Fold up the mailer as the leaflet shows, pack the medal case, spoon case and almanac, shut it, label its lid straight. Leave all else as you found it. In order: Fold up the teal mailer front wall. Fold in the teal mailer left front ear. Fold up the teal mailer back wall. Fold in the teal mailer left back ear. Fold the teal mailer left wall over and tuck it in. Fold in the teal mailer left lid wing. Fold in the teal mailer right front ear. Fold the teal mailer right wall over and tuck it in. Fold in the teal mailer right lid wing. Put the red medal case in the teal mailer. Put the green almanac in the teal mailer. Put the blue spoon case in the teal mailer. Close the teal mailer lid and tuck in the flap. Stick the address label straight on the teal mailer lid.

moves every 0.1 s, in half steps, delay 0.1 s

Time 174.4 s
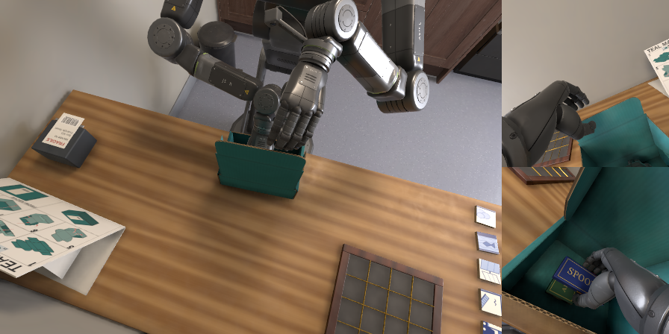C566 R512687332500600500480500402060t515509625i521584626m504584625r488584622l473587609e449628396 L514613316469587462519544588038t515480624i521427625m504427625r487426621l473424609e597630358

hold
hold
R501486502 L494508489498502501500
R501472504 L489518476495502504500t500498500i500502500m500502500r500502500l500503500
R501454508 L490528478497502503500t500497500i500501500m500501500r500503500
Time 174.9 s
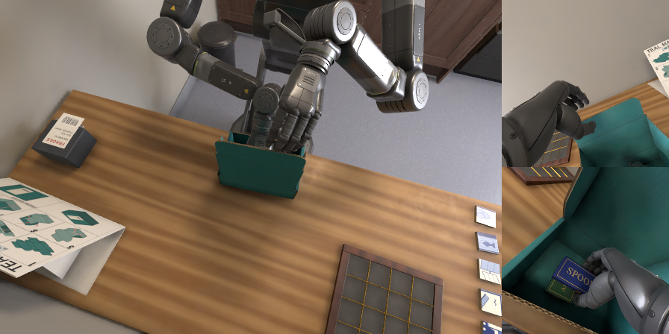C566 R512686332500600500480500402060t515509625i521584626m504584625r488584622l473587609e449627396 L513614315468587462519545587038t515480624i521427625m504427625r487426621l473424609e597631358

R501440515m500501500r500501500 L495530491501502502500t500490499i500505500m500502500r500505500l500505500
R501430521e485472488 L498534501t500497500m500504500
R501428527502500499500l500501500e483470489 L499532504502500499500t500498500i500504500m500504500r500503500
R493436534500500494500e471478502 L499524504504500499500i500501500m499500500
R481450541498500488500t500499500i500501500m500501500 L499512503t500492499i500504499m500501500
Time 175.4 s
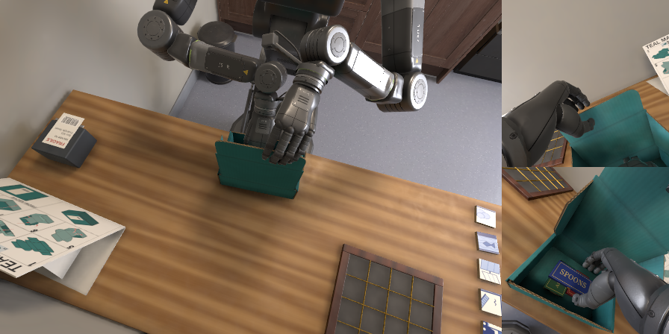C566 R513670336501600500480500402061t515509625i521584626m504585625r488585622l473588609e445622394 L512623312467587463519545587027t515474624i521433625m504431625r488432621l473430609e599635361

R461472550498502482500 Lt500501500i500501500m500500501
R451486558496502476500r500501500 Lt500495499i500504499m500503499
R444496557494504472500 L499498503t500503501i500498501m500502500
R439496550494504472500 Lt500499500i501500500m500501500r500501500l500501500
R435498537496504472500e420490591 Lt500503501i500498501
